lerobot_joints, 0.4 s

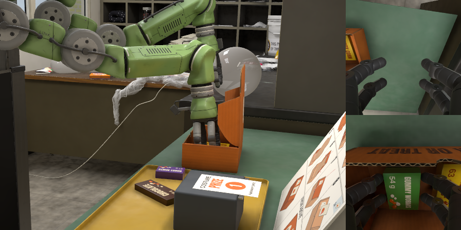R joints -39 6 54 33 25 -105 -21, 505 96 28, 17 -5 -98, -4 100 -6, 56, tips 19 -38 147, 18 34 147, -18 35 147, -18 -37 147. L joints 27 -25 83 62 59 -139 -60, 465 370 176, 21 0 -98, -2 100 0, 53, tips 18 34 147, 18 -34 147, -18 -35 146, -18 35 146. Torso joints 710. Base. Camera 669 -995 369, -23 95 -22, 97 24 3
{"right_j1.pos": -38.8, "right_j2.pos": 6.1, "right_j3.pos": 54.1, "right_j4.pos": 32.5, "right_j5.pos": 24.7, "right_j6.pos": -105.4, "right_j7.pos": -20.6, "right_grip.pos": 44, "right_thumb_x.pos": 18.6, "right_thumb_y.pos": -37.7, "right_thumb_z.pos": 146.8, "right_index_x.pos": 18.4, "right_index_y.pos": 34.2, "right_index_z.pos": 146.7, "right_middle_x.pos": -18.4, "right_middle_y.pos": 35.5, "right_middle_z.pos": 146.8, "right_ring_x.pos": -18.4, "right_ring_y.pos": -36.9, "right_ring_z.pos": 146.6, "left_j1.pos": 27.1, "left_j2.pos": -25.4, "left_j3.pos": 83.0, "left_j4.pos": 61.9, "left_j5.pos": 58.9, "left_j6.pos": -139.3, "left_j7.pos": -60.1, "left_grip.pos": 42, "left_thumb_x.pos": 18.2, "left_thumb_y.pos": 34.4, "left_thumb_z.pos": 146.7, "left_index_x.pos": 18.4, "left_index_y.pos": -34.1, "left_index_z.pos": 146.5, "left_middle_x.pos": -18.4, "left_middle_y.pos": -34.6, "left_middle_z.pos": 146.5, "left_ring_x.pos": -18.4, "left_ring_y.pos": 34.6, "left_ring_z.pos": 146.4, "t1.pos": 710.4, "forward.pos": 0.0, "left.pos": 0.0, "turn_left.pos": 0.0}

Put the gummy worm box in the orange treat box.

{"right_j1.pos": -39.2, "right_j2.pos": 5.3, "right_j3.pos": 57.2, "right_j4.pos": 32.6, "right_j5.pos": 25.8, "right_j6.pos": -108.9, "right_j7.pos": -18.4, "right_grip.pos": 48, "right_thumb_x.pos": 18.6, "right_thumb_y.pos": -38.4, "right_thumb_z.pos": 146.8, "right_index_x.pos": 18.4, "right_index_y.pos": 38.6, "right_index_z.pos": 146.7, "right_middle_x.pos": -18.4, "right_middle_y.pos": 38.0, "right_middle_z.pos": 146.8, "right_ring_x.pos": -18.4, "right_ring_y.pos": -37.8, "right_ring_z.pos": 146.6, "left_j1.pos": 27.1, "left_j2.pos": -25.4, "left_j3.pos": 83.0, "left_j4.pos": 61.9, "left_j5.pos": 58.9, "left_j6.pos": -139.3, "left_j7.pos": -60.1, "left_grip.pos": 42, "left_thumb_x.pos": 18.2, "left_thumb_y.pos": 34.4, "left_thumb_z.pos": 146.8, "left_index_x.pos": 18.4, "left_index_y.pos": -34.2, "left_index_z.pos": 146.4, "left_middle_x.pos": -18.4, "left_middle_y.pos": -34.7, "left_middle_z.pos": 146.4, "left_ring_x.pos": -18.4, "left_ring_y.pos": 34.7, "left_ring_z.pos": 146.3, "t1.pos": 710.4, "forward.pos": 0.1, "left.pos": -0.1, "turn_left.pos": 0.0}
